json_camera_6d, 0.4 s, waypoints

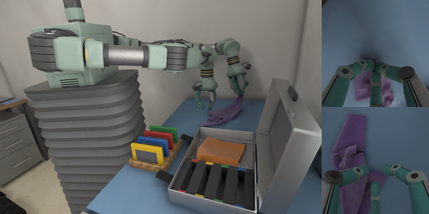R 233 -5 907, 11 93 35, -16 -33 93, 28, tips 0 -22 146, 19 11 146, -19 11 146. L 414 -78 956, 27 95 12, 73 -12 -67, 0, tips 0 7 146, 9 -4 147, -6 -2 147. Base. Camera 1204, -11 -93 -35
{"right": {"position": [0.233, -0.005, 0.907], "rotation": [-0.981, 0.160, -0.107, -0.156, -0.333, 0.930], "gripper": 0.028, "thumb": [0.000, -0.022, 0.146], "index": [0.019, 0.011, 0.146], "middle": [-0.019, 0.011, 0.146]}, "left": {"position": [0.414, -0.078, 0.956], "rotation": [0.629, -0.273, 0.728, 0.729, -0.118, -0.674], "gripper": 0.000, "thumb": [0.000, 0.007, 0.146], "index": [0.009, -0.004, 0.147], "middle": [-0.006, -0.002, 0.147]}, "base": [0.000, 0.000, 0.000]}

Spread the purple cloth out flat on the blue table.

{"right": {"position": [0.233, -0.006, 0.907], "rotation": [-0.981, 0.160, -0.107, -0.156, -0.333, 0.930], "gripper": 0.028, "thumb": [0.000, -0.022, 0.146], "index": [0.020, 0.011, 0.147], "middle": [-0.020, 0.011, 0.146]}, "left": {"position": [0.402, -0.068, 0.931], "rotation": [0.630, -0.271, 0.728, 0.729, -0.118, -0.675], "gripper": 0.000, "thumb": [0.000, -0.002, 0.140], "index": [-0.005, 0.002, 0.138], "middle": [0.009, 0.005, 0.137]}, "base": [0.007, 0.025, 0.000]}
